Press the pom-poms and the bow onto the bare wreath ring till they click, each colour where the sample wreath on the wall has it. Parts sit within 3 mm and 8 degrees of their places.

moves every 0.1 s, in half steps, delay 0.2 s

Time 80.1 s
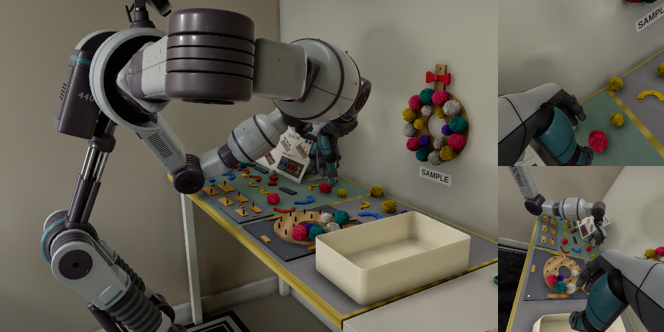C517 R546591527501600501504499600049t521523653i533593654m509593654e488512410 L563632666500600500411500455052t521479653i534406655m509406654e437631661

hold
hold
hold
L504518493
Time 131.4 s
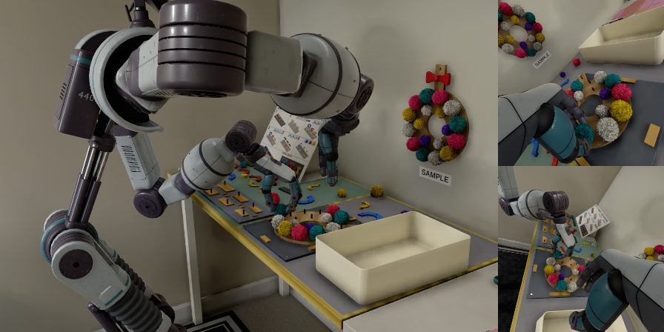C517 R546590525500600500505500600049t521523653i533593654m509593654e486509409 L518638593500600500400500505026t521465653i533419654m509418655e408645642

L500500498
L500504498t502476493
L500508500i498511497m500512495
L498512500
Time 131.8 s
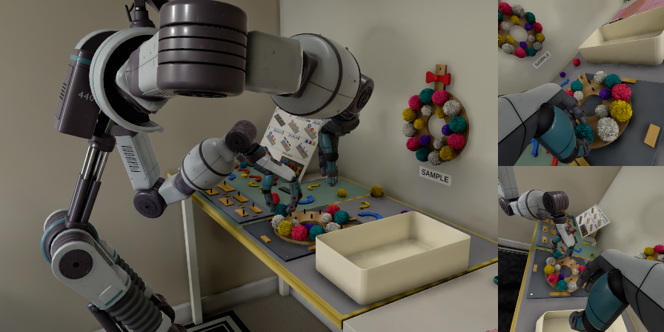C517 R546590525500600500505500600049t521523653i533593654m509593654e486509409 L519638593500600500400500505028t521466653i534418655m508417655e408645642

L500510500
L500510498
L500510498
L498510498
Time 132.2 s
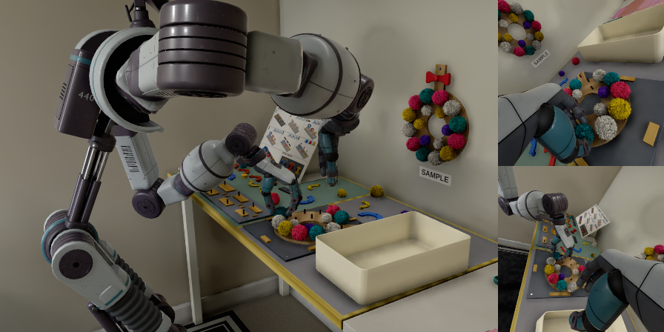C517 R546590525500600500505500600049t521523653i533593654m509593654e486509409 L518640593500600500400500505028t521466653i534418655m509416655e407645642

L498510500
L498512500t503474492i498513496m500514494
L500514500t503471491i498514496m500516494
L500518500t504468489i498516495m499517493
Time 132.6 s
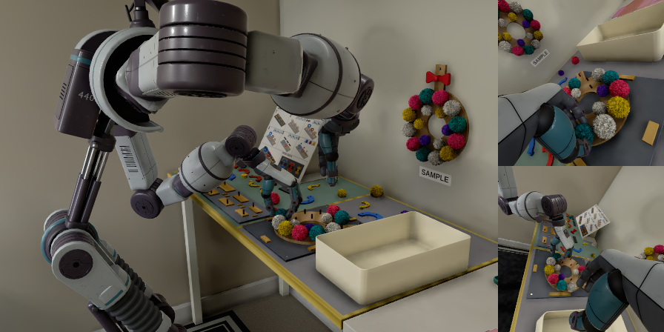C517 R546590525500600500505500600049t521523653i533593654m509593654e486509409 L518642593500600500400500505029t521466653i534418655m509416655e405645642

L500522500t504466488i497516495m499518493
L500526500m499517494
L500530500
L502502500500500500500
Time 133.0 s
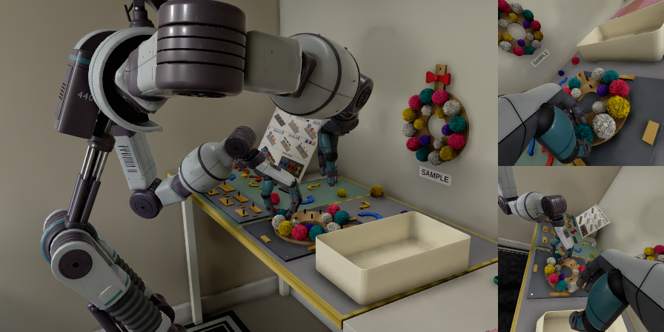C517 R545590525500600500505500600049t521523653i533593654m509593654e486509409 L518642592501600500400501505028t521466653i534418654m508416654e405645642

R504502501
hold
hold
hold
